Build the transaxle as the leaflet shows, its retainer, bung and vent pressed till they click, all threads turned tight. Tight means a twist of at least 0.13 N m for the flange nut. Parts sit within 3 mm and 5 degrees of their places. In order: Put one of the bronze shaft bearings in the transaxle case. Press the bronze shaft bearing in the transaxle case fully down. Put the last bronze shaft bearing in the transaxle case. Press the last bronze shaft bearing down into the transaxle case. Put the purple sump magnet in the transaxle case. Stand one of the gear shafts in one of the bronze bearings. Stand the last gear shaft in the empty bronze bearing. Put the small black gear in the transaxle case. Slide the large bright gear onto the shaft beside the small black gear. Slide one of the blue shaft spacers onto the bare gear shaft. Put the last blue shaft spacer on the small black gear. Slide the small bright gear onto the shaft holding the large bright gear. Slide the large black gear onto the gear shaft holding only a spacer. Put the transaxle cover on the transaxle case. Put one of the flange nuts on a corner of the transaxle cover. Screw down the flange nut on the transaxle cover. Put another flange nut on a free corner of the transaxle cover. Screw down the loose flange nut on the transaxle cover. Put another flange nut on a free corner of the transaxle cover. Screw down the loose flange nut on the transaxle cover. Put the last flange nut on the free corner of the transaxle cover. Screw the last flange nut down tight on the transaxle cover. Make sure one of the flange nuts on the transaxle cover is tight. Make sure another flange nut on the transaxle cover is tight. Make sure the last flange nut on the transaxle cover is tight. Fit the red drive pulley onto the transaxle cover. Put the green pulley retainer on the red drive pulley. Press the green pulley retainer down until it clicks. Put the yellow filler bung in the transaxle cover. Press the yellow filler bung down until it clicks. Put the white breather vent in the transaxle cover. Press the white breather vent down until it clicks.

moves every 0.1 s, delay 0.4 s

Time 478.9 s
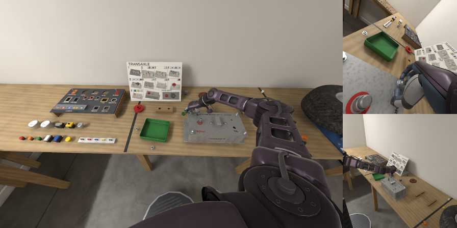C549 R530639369500600500405500531014t514521590i515559592m505537562r491534555l482533550e579570309 E480550

R485501508
R479500503i500498500
R483499497i500501500e496497503
R494499494i500501500
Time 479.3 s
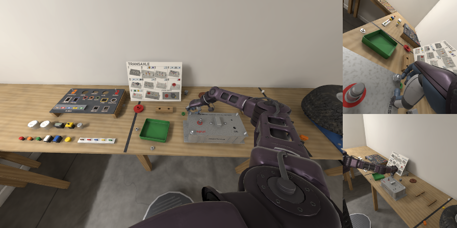C549 R532639372500600500405500531015t514521590i514561592m505537562r491534555l482533550e577571310 E480550

R500499491t502501500
R500500489
R498500488t505501500
R494500488
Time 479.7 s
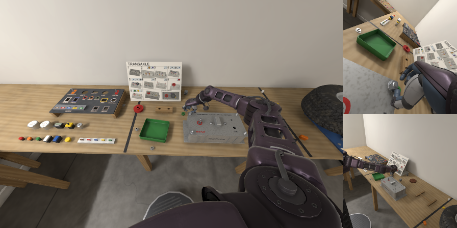C549 R526639374500600500405500531014t513520590i514557592m505537562r491534555l482533550e573571312 E480550

R492500491t505501500
R490500494t504502499
R494500494
R503500490t501503499
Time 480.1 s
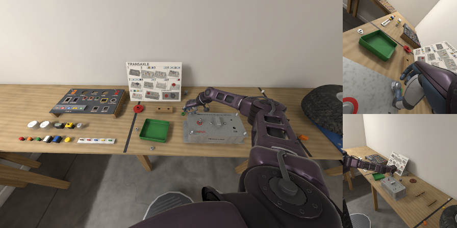C549 R526640371500600500405500531014t511520591i514558591m505537562r491534555l482533550e575570311 E480550

R515499490t499501500
R520499494t498500500
R515499500t498499500
R503499504t498499500
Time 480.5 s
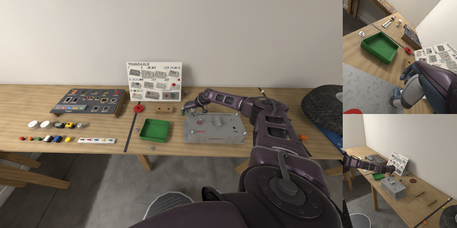C549 R524640368500600500405500531014t517521590i514558591m505537562r491534555l482533550e577570310 E480550

R497499506
R497499509
R500499510
R504500511
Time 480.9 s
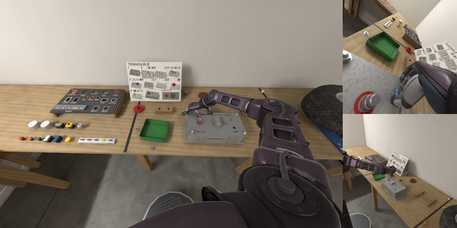C549 R530640366500600500405500531013t515522590i514558592m505537562r491534555l482533550e580569308 E480550

R507500507
R509500504
R505500504i499497499
R495500508i500496499
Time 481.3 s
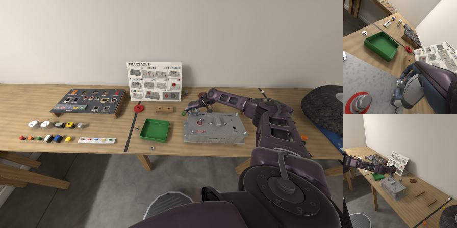C549 R530639369500600500405500531014t514521590i515559592m505537562r491534555l482533550e579570309 E480550

R490500508i500496499
R492500504
Ri500500501
R500499499i500501500
